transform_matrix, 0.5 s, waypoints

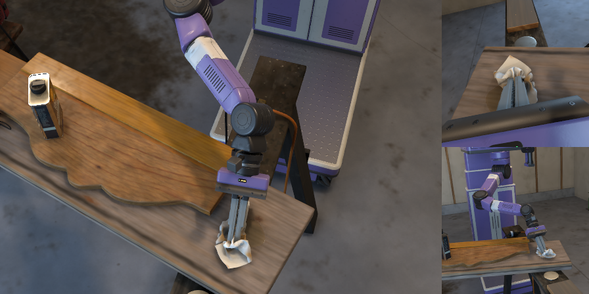R 1038 37 816, 74 7 -67, 10 -99 0, 3. Camera 1563 176 1959, -54 -17 -83, -30 95 0
matrix: 0.668 0.103 0.737 1.038 0.070 -0.995 0.075 0.037 0.741 0.002 -0.672 0.816; gripper: 0.003

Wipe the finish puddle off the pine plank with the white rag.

matrix: 0.669 0.104 0.736 1.001 0.071 -0.995 0.075 0.066 0.740 0.002 -0.673 0.813; gripper: 0.005
